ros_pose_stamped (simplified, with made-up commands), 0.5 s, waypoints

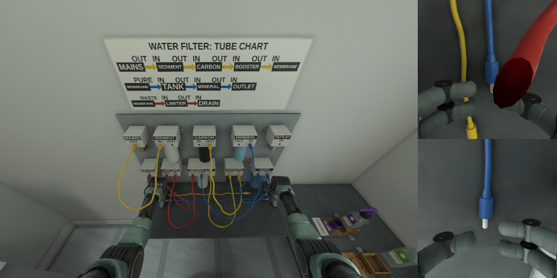R 547 -367 26, 17 -9 -98, 98 12 16, 22, tips 0 -20 130, 12 19 130, -12 18 130. L 542 264 25, 18 8 -98, -98 10 -17, 21, tips 0 20 129, 12 -19 130, -12 -18 131. Base. Head 0 41. Camera 138 1 861, 75 0 -66, 0 -100 0
right_pose: {position: {x: 0.5466, y: -0.3673, z: 0.0261}, orientation: {x: 0.663, y: 0.742, z: 0.024, w: 0.096}}
right_gripper: {position: 0.0217}
right_thumb: {thumb_x: 0.0000, thumb_y: -0.0201, thumb_z: 0.1296}
right_index: {index_x: 0.0115, index_y: 0.0191, index_z: 0.1305}
right_middle: {middle_x: -0.0115, middle_y: 0.0184, middle_z: 0.1304}
left_pose: {position: {x: 0.5423, y: 0.2642, z: 0.0249}, orientation: {x: -0.669, y: 0.737, z: -0.032, w: 0.092}}
left_gripper: {position: 0.0214}
left_thumb: {thumb_x: 0.0000, thumb_y: 0.0199, thumb_z: 0.1294}
left_index: {index_x: 0.0115, index_y: -0.0188, index_z: 0.1305}
left_middle: {middle_x: -0.0115, middle_y: -0.0184, middle_z: 0.1308}
base: {forward: 0.0000, left: 0.0000, turn_left: 0.000}
head: {pan: 0.001, tilt: 0.714}

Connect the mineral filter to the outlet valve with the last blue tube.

right_pose: {position: {x: 0.5424, y: -0.3616, z: 0.0249}, orientation: {x: 0.664, y: 0.743, z: 0.012, w: 0.082}}
right_gripper: {position: 0.0426}
right_thumb: {thumb_x: 0.0000, thumb_y: -0.0321, thumb_z: 0.1296}
right_index: {index_x: 0.0115, index_y: 0.0301, index_z: 0.1305}
right_middle: {middle_x: -0.0115, middle_y: 0.0304, middle_z: 0.1304}
left_pose: {position: {x: 0.5423, y: 0.2591, z: 0.0239}, orientation: {x: -0.668, y: 0.738, z: -0.023, w: 0.094}}
left_gripper: {position: 0.0218}
left_thumb: {thumb_x: 0.0000, thumb_y: 0.0204, thumb_z: 0.1295}
left_index: {index_x: 0.0115, index_y: -0.0191, index_z: 0.1306}
left_middle: {middle_x: -0.0115, middle_y: -0.0183, middle_z: 0.1309}
base: {forward: 0.0001, left: -0.0002, turn_left: 0.000}
head: {pan: 0.001, tilt: 0.716}
